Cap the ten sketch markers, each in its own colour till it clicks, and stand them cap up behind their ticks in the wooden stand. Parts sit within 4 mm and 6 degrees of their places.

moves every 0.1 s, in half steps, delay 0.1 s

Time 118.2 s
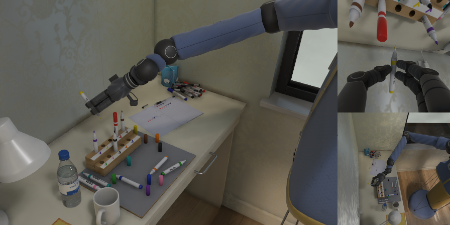C534 R431682525423562512470480407009t500484676i515515677m485514677e596606565

R518494466438554533500e548564479
R518498466436550537500e547568473
R519502467436548537500
R517502468434548538500
R517506468432546539500
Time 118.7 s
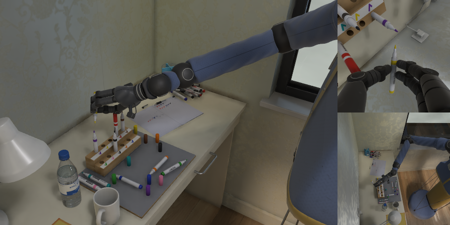C534 R436680517413545520451419468009t500484676i515515677m485514677e611628557

R515510469431542541500e533584446
R514512470431540541500e528582442
R514516470430536544500e525586432
R513518473430534544500e524588426
R512522476430532547500e521586421
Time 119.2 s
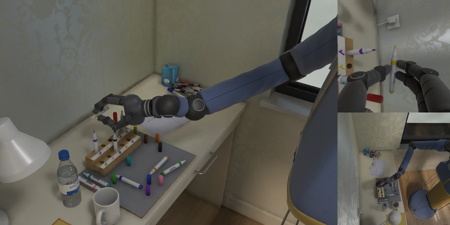C534 R440683511408528528486411543009t500483676i515515677m485514677e618650541

R510524476430530547500e518584415
R509528479431526548500e516580412
R508532480430522551500e513576409
R505536484430520551500e510570408
R503538485433516549500e504562410
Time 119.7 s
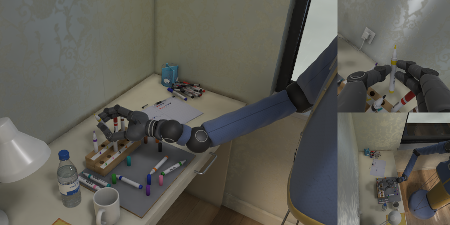C534 R443691508408509537532464588009t500483676i515515677m485514677e623670518

R502532487447512542500t500505499i500495498e502548427
R502522492465506528500
R500510496482502514500
R501500497496502505500
R500498496501502502500
